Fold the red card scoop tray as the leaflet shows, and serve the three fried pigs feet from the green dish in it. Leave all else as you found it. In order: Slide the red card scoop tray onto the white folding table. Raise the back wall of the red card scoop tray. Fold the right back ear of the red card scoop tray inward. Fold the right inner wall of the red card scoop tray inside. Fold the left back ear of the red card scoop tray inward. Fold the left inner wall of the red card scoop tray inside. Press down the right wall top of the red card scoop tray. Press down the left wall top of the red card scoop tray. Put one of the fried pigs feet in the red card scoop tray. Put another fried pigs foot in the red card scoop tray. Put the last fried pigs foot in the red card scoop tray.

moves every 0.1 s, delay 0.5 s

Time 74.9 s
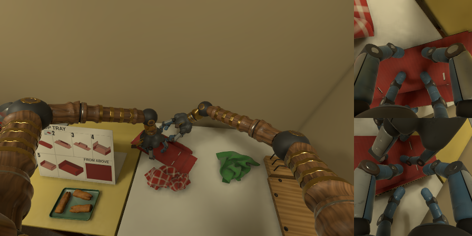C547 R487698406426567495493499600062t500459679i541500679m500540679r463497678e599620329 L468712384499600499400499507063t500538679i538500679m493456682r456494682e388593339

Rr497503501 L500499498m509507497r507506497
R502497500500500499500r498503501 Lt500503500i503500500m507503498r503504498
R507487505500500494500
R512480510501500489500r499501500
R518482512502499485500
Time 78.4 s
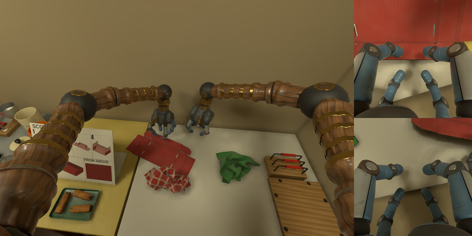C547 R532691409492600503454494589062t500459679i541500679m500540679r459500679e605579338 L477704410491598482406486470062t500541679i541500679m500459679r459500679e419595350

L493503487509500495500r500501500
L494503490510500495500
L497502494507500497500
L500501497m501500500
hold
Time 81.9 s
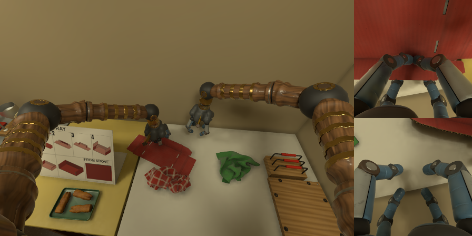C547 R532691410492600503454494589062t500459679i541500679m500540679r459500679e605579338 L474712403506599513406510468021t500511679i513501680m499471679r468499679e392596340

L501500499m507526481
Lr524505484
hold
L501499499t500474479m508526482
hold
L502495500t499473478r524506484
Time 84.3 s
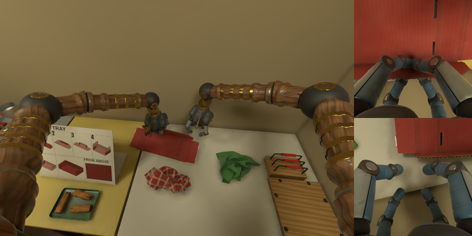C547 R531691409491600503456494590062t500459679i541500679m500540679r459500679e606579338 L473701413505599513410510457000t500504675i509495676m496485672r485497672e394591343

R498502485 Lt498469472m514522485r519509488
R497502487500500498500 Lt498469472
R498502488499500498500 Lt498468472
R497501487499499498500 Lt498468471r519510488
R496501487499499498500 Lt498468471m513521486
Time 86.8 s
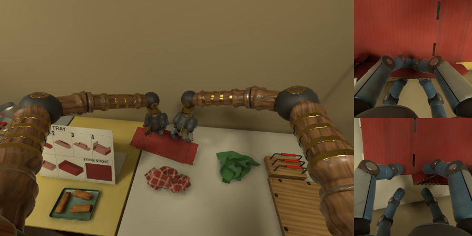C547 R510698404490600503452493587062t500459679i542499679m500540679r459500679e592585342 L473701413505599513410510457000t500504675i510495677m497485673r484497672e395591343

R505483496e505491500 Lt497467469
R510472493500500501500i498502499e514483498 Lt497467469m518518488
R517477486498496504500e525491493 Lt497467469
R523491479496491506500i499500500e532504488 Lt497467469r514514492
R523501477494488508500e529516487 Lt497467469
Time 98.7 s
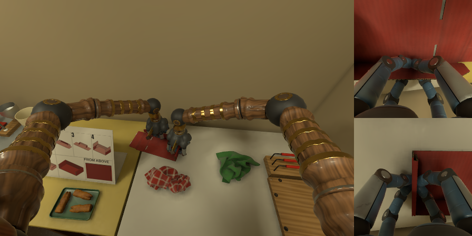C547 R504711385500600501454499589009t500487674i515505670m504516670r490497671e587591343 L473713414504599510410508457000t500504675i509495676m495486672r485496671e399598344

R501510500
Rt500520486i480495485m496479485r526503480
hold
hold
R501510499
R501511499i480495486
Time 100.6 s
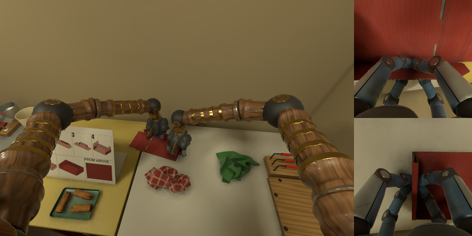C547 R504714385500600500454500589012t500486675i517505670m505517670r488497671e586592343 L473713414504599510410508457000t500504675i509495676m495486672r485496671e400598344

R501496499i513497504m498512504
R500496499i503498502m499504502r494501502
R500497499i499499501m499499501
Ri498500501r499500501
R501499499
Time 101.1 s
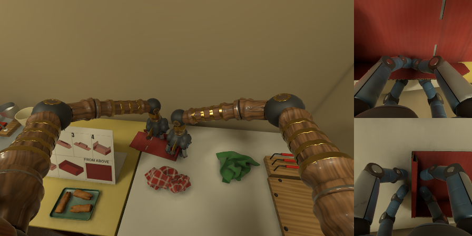C547 R504712385500600501454500589048t500468677i535502675m502535676r470498676e586592343 L473713414504599510410508457000t500504675i509495676m495486672r485496671e400598344

hold
hold
hold
hold
R501500500
hold
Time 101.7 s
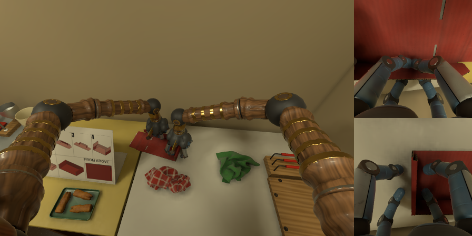C547 R504711385500600500454500589061t500460678i541500679m500541679r460500679e587591343 L473713413504599510410508457000t500504675i509495676m495486672r485496671e400598344

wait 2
R500481500e501489502
R501464500e505479503
R512467497e515479500
R522481493499501500500
R518496495
R507506498
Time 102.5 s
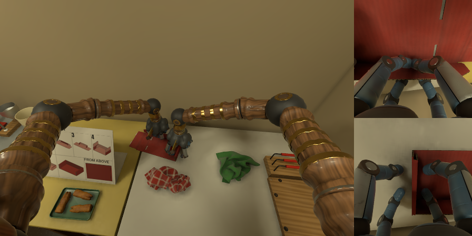C547 R504710385500600500454500589061t500460678i541500679m500541679r460500679e587591343 L473713413504599510410508457000t500504675i509495676m495486672r485496671e400598344

R500510498
R499507500
R501510499m501501501
R502512499
Ri503502502m503503502
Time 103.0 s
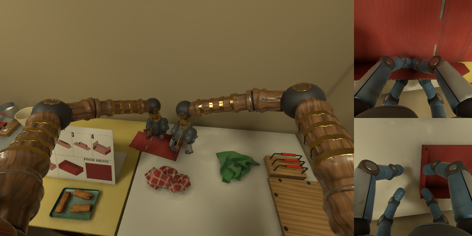C547 R510699384500600500455500589061t500460678i541500679m500541679r460500679e594582343 L473713414504599511410508457000t500504675i509495676m495486672r485496671e399598344

Ri503503503m503503503
Rm504504503
Ri504504503
R502512498m504505503
R502513498i504505504m504505504
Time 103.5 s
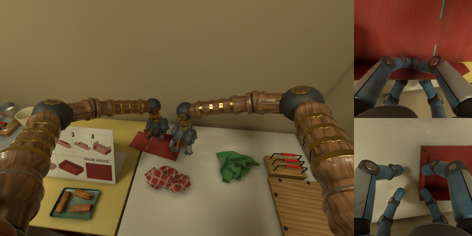C547 R510700384498600501455499589059t500460678i539498677m498539677r460500679e595584343 L473713414504599511410508457000t500504675i509495676m495486672r485496671e400598344

R502515498m505506504
R502517498i505506504
R502518498m505507504
Ri506507504m506508504
Ri506508504
R502518498m507509504
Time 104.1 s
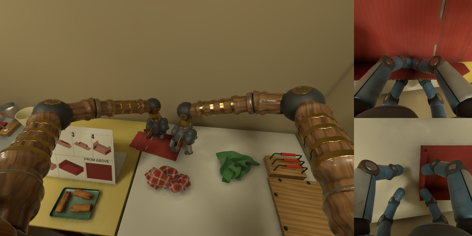C547 R510700385498600501455498589059t500460678i539498677m498538677r460500679e595584343 L473713414504599511410508457000t500504675i509495676m495486672r485496671e400598345

Ri507509505
R502517498m507510505
R501511498e486501504
R501504498i508509505m507511505
R500497499i507509503m507510504 Lm505527479
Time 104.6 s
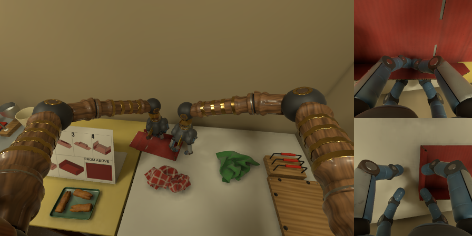C547 R510700385496600501455498589059t500460678i539498678m498538678r460500679e596585343 L473713415504599511410508457000t500504675i509495676m495486672r484496671e400599345

R499492499
R498492499m502506501
Ri497495498m496496498
Ri495493497m494493497
Ri495493497m495493497
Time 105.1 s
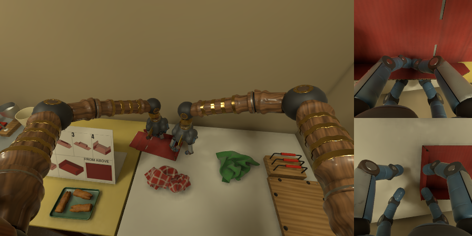C547 R511699384498600500455499589062t500460678i541502681m502542680r460500679e596583343 L473713414504599511410508457000t500504675i509495676m495486672r485496671e400598344

Rt500502501i493497499m498492498r503500500 Lt500481486i470504477m504521485r520503486
Rt500504501i494499500m499492499r505500500 L501503498t500493496i489501494m501508496r507501496
Rt500505501i495500500r506500500 L501500498t500501500i501500500m500499500r499500500
Rt500502499i497500499m500498499r502500499 L501498498t500501500i501500500
Rt500507497i489500496m500491496r510500496 L501497498t500502499i501500499m501499499r499500499
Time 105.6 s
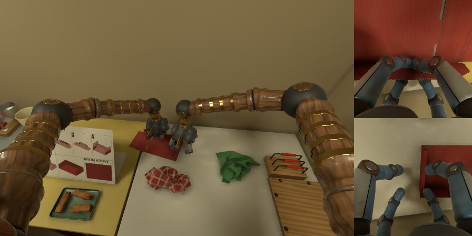C547 R510697383500600500455500589064t500460678i542502680m501544680r460500679e595581342 L473713414504599510410508457000t500504675i509495676m495486672r485496671e399598344

Rt500502500i498500500m500498500r502500500 Lt500502499i501500499m501499499r499501499
Rt500504499i495500499m500495499r505500499 L501496499t500507500i507501500m502493501r493501501
Rt500508497i490500496m500489496r511500496 Lt500518502i515503501m504481504r480503505
R501500499t500499500i503500501m500502501r498500501 L500495499t500524503i521503502m504474505r474503506
Rt500496502 L500482499t500525503i522503502m503475505r474502505
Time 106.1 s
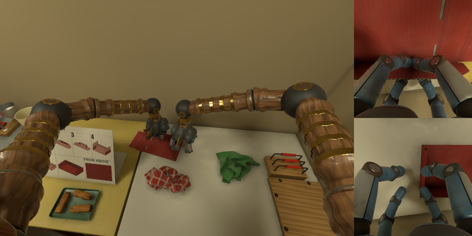C547 R510697383500600500455500589051t500464679i535500679m500535678r465500679e595581342 L473712413504599511410508457004t500507676i512495677m494483673r482496672e399598343

R498500501 L500468501499500500500m501485503r485501503e499483504
R486499514501500500500 L496465507496499502500t500508501i509501501m501494502e508482508
R474499528502500500500 L491469514493498503500t500503500m501500501r500501501e517486511
R469500537502500499500 L483475518492495501500m501503500r502501500e512491507
R471502539502500499500 L478481518494492499500m500504500r504500500
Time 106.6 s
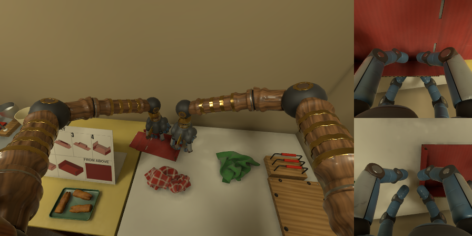C547 R510697383500600500455500589038t500470677i528500677m500528677r472500677e595581342 L473710413504599511410508457046t500528678i528498678m499463677r461499677e398597343

R481507536501500500500 L479486513497489498500m500505500r505500500
R493512529500500501500e468518501 L485490506498486497500m500504500r505500500
R501519517 L490494503499485496500r505500500
R502522506 L493497502500486496500
R502524500505499499500 L497498500500491497500
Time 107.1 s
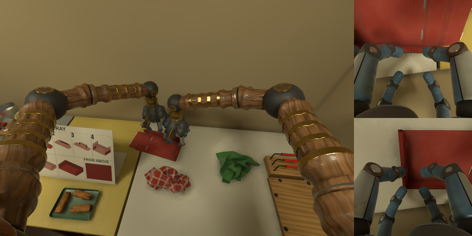C547 R499697396501600501455499589048t500466679i534500679m500534679r467500679e582583344 L467694419502600502413502451066t500540679i540499679m500455679r452500679e399588345

R501521498507499498500 L499499499
R500512497505500499500
hold
R501500499
hold
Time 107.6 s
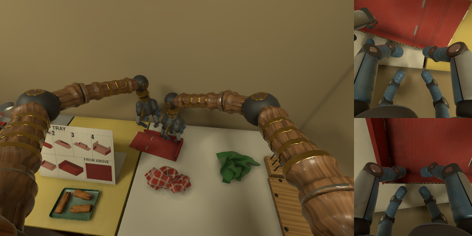C547 R496707407501600501455500589048t500466679i534500679m500534679r467500679e569592344 L461691423508600500428506431062t500540679i540499679m500459679r459500679e395588343

Rt500503500i497500500m500498500r502500500
Rt500505500i495500500m500496500r505500500
Rt500506500m500496500
R501499498501500500500t500505500i495500500m500495500r505500500
Rt500505500i495500500m500495500r505500500
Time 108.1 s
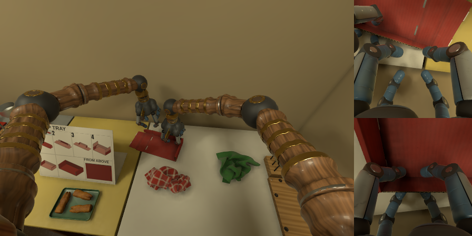C547 R496712407502600506455495589048t500466679i534500679m500534679r467500679e568595344 L461691423509600500428506430062t500540679i540499679m500459679r459500679e394589342

R501499499501500500500t500505500i495500500m500495500r505500500
R501499498501500500500t500505500i495500500m500495500r505500500
R501499498501500500500t500505500i495500500m500495500r505500500
R501499498501500500500t500505500i495500500m500495500r505500500
R500499498502500499500t500505500i494500500m500495500r505500500e494499500
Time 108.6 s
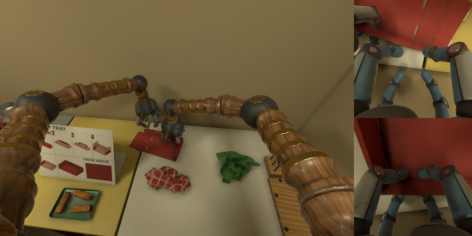C547 R496712407502600507455495589036t500473679i528500679m500529679r472500679e569595344 L461691423509600500428506430062t500540679i540499679m500459679r459500679e394589342

Rt500505500i494500500m500495500r506500500e494499500
R500500498502500500500t500505500i494500500m500495500r506500500
R501500498502500500500t500506500i494500500m500494500r506500500
R502499499502500499500t500505500i494500500m500494500r506500500
R501500499502500499500t500500499i494499499m500494499r501500499
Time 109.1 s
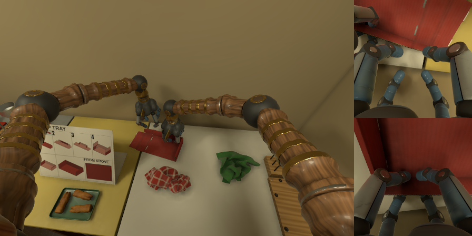C547 R496712407503600509455493589021t500481679i521500679m500522679r479500679e569594344 L461691423509600500428506430062t500540679i540499679m500459679r459500679e394589342

Rt500507496i491500495m500490495r511500494
R501500499501500500500t500519488i475500482m501474482r528499481
Rt500529480i462501469m501462469r541499468
Rt500531477i458501464m502458464r543498463
Rm502459465
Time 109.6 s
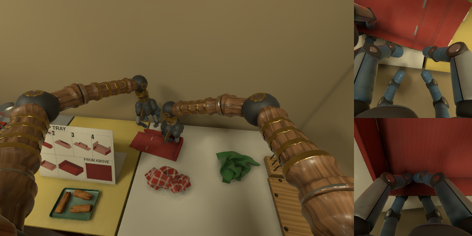C547 R496712407504599512455491589009t500487680i514500680m500516680r485500681e569593345 L461691423509600500428506430062t500540679i540499679m500459679r459500679e394589343

R501498499t500529478r542497464
R501490499
R502482499i459500464r541496465 L502499499
R506479498501499500500e507488502 L508499498
R513481497500497500500e510487502 L514499497
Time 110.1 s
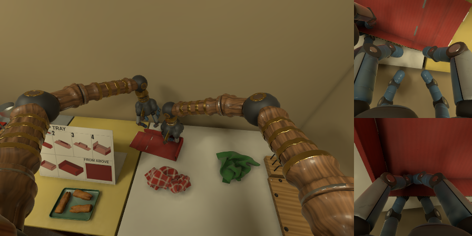C547 R496712407504599513455490589002t500491678i510500678m499512678r489502678e569592344 L461691423509600500428506430062t500540679i540499679m500459679r459500679e394589343

R523486498500495500500 L517498496
R531492498500494500500 L517498497
R535496497500493500500m502461467r540495466 L517499497e514500506
R534497497500493500500 L516499497
R534498497499493500500e526497494 L516498497
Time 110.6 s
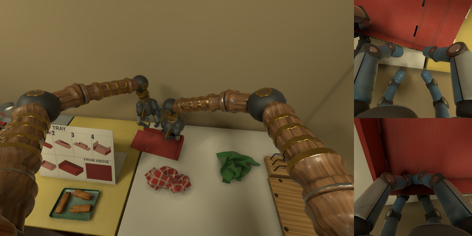C547 R498705407504599514453490588002t500491678i510500678m499512677r489502678e572588345 L463691422509600500428506430062t500540679i540499679m500459679r459500679e395589343

R534498497499493500500i459501463e525496494 L516499497
R534498497500493500500e527498492 L516499497
R535499497500493500500e527499491 L516499497
R535499497499493500500e523498492 L516498497
R532499497499493500500m503461467r540494466 L515499497
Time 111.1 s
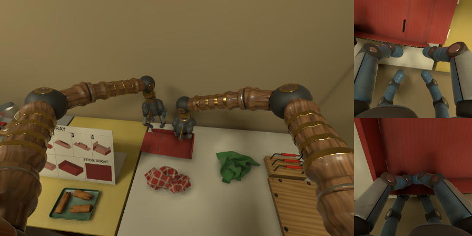C547 R514702406502599514443490582002t500490678i510500678m499512677r489502678e587583343 L471691422509600500428506430062t500540679i540499679m500459679r459500679e399588345

R520499498 L509499498
R506499498500499500500i458501462 L503499498
hold
hold
R500499499t500528479r540493467
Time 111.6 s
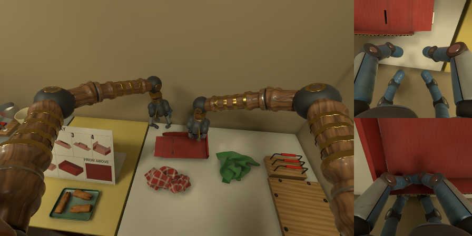C547 R532702405500599514432490573001t500491678i510500678m499512677r489502678e602580339 L479691421509600500428506430062t500540679i540499679m500459679r459500679e404589347

hold
L500506496500499500500
Ri458501461m503462468r540492467 L498518493500498500500
L497522488500497500500
L498515484e497507497
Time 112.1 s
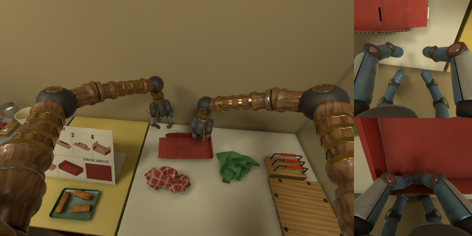C547 R535702405500599514431490571002t500490678i510500678m499512677r489502678e607580338 L481691421509600500428506430062t500540679i540499679m500459679r459500679e406589348

L500507482501500501500
Ri457502460 L499503483
L500502484500500502500i501501500
Rm503463469 L500502484499500503500
Ri456503459r539491468 L500501484500500503500
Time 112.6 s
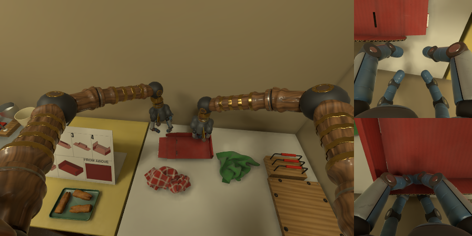C547 R535702405500599514431490571002t500490678i510500677m499511677r489501678e606580338 L480698417509600500431506428062t500540679i540499679m500459679r459500679e404593346

L501501484500500502500
L503501485500500502500i501502500
Ri456504458m502464470r539489468 L504501485500500503500e506498503
L508500485i502501501e508498504
L512500485
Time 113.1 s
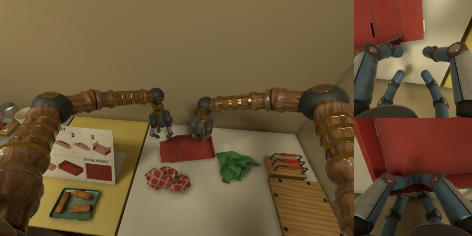C547 R535702405500599514430490571001t500490678i510499678m501511677r489502678e606580338 L480700409505600500430504428062t500541679i540499679m500459679r459500679e401592345

L517500487
L521499491
L525498497
Ri455504457m502464471r538488468 L526496502500500499500i501499500e524502508
L524495506500500497500
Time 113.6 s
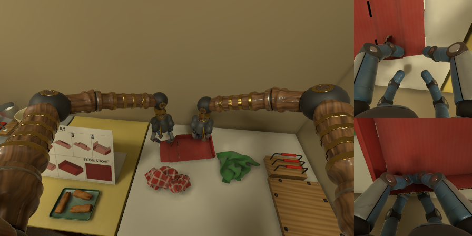C547 R535701405500599514430490571001t500490678i510499678m500511677r489502678e606580338 L482701401502600501430502428062t500541679i540501679m500459679r459500679e401591345

L520494512500500495500
L515495515500500494500
L510495518501500494500i501498500
Ri455504456m504465472r538488469 L506496514501500495500i500498500
hold
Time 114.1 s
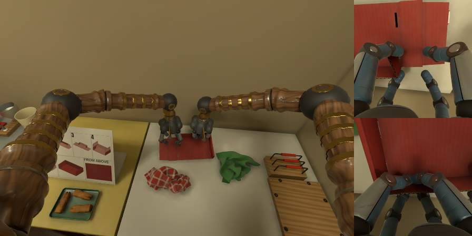C547 R535701405500599514431490571001t500490678i510499678m500511677r489501678e606580338 L494700400503600500430502428062t500541679i541501679m500459679r459500679e408592348

hold
Li499499499
hold
hold
Li499499500
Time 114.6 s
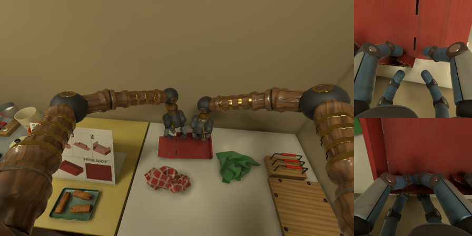C547 R535701405500599514431490572001t500490678i510499677m499511677r489501678e606580338 L501698407512599500431508428062t500541679i542500679m500459679r459500679e412595349

R499499499i455504455m504465473r538487469 Li498499500
hold
L500499499
R500499498
hold
Ri454504454m505466473r538486469
R500499499500499500500 L499496499
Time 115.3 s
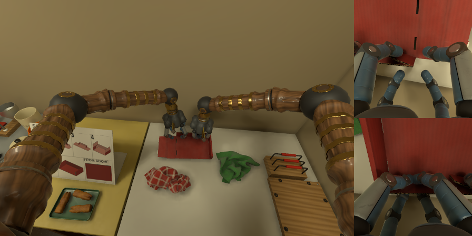C547 R535701405500599514431490572001t500490678i510500677m499511677r489501678e606580338 L501698407512599501431509428062t500541679i541500679m500459679r459500679e412595348

L494483498e496491501
L488471496499501500500e489485500
L479477492497505497500e479490495
L473491487495510495500
Ri454504453m505466475r537486470 L473499487493513494500i500501500
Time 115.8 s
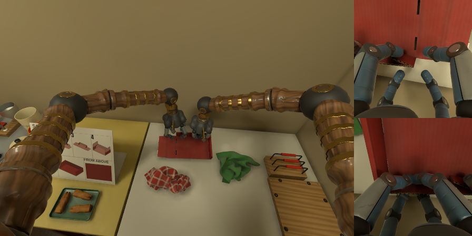C547 R535701405500599514431490572001t500490678i510500677m499511677r489501678e606580338 L501698408512599501431509428062t500541679i540500679m500459679r459500679e412595348

L477502489492515493500
L481503490492515493500
L483503489492515493500
L482503489492515494500
L482504489492515494500
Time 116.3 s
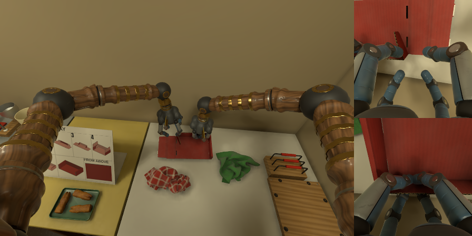C547 R535702405500599514430490571001t500490678i510500677m499511677r489501678e606580338 L493690405515599496426509434062t500541679i540499679m500459679r459500679e402590346

Rt499529479i453504452m506467475r537485470 L480506489492515494500e506513499
L479511488492514494500e506513498
L479521490495509496500e505515497
L482530492498504498500e505519496
L493530494499501500500e511517499
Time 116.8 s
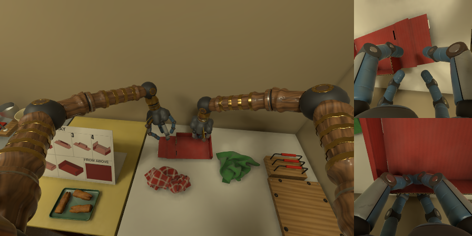C547 R535702405500599514430490571001t500490678i510500677m499511677r489501678e606580338 L482691398524594477411512456062t500541679i540500679m500459679r459500679e395597341

L506523497
Rt499529478i453504450r537484470 L517511499
R501501499 L522501498
R501509498 L516497498
R500518498t499529478m507468475 L506497498
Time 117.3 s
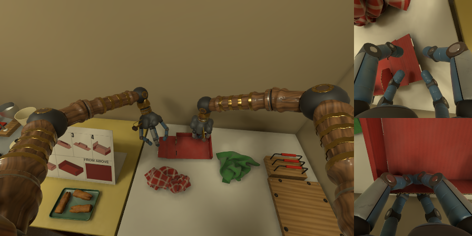C547 R535702405500599514430490571002t500490678i510499677m499511677r489501678e606580338 L471700393527588462405517473062t500541679i540500679m500459679r459500679e395605338

R500522498 L502494499
R500521499e491515501 L502490499
R500517499 L503487499
R501513499 L505487499
R501508498t499528479m508468476r537483470 L509485497501496499500e497494501
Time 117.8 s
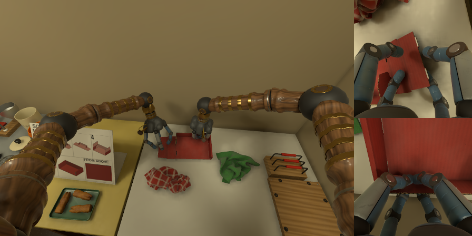C547 R535703405500599514430490571002t500490678i510499677m499511677r489500678e606581338 L478707392526588461405516473062t500541679i540500679m500459679r459500679e401609340

R501507498t500529478i460500466m501460466r542499464 L513482496503491498500e489493499
L514484496504487498500
L517486495505485497500r502499499
L520487494506484497500r503499499
L522487494506483498500
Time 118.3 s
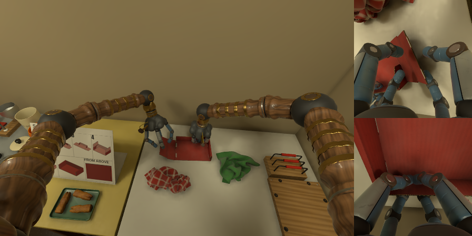C547 R535713405500599513430491571002t500491677i509500677m499512678r489501678e604588338 L480702392526588461405516473062t500541679i540500679m500459679r458500679e400607341

L523489493506483498500e488498494
L524491492506484497500r504499499e491497496
L526492492505485497500r504498499
L527494492504487496500
L526498494502492491500
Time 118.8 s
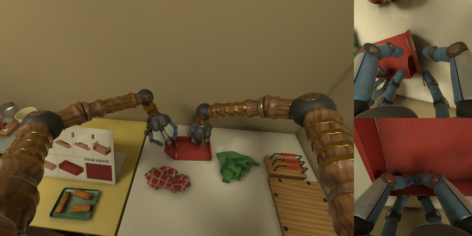C547 R535713405500599513430491571001t500491677i510500677m499512678r489502678e603588339 L489694391537590476415522452062t500541679i540500679m500459679r458501679e390604337

L522503498500497485500
L519510499500500482500e499540480
L514515499500500483500e500539479
L492506499500500493500r501499500
L469495499500500503500r499501500
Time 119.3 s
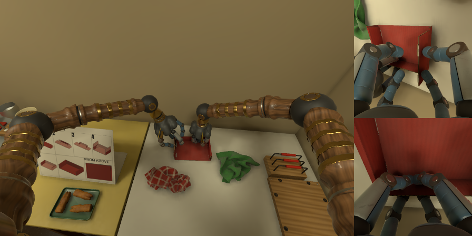C547 R535713406500599513430491571001t500491677i510500677m499512678r489502678e603588339 L502690389545589497433531432062t500541679i540500679m500459679r459500679e386603335

L456492500501500509500t500502501r498501501e478478496
L454495498500501511500e480474498
L454497493500501512500r498501501e481474497
L457498490500500511500r499500500e482477495
L474499492500500507500
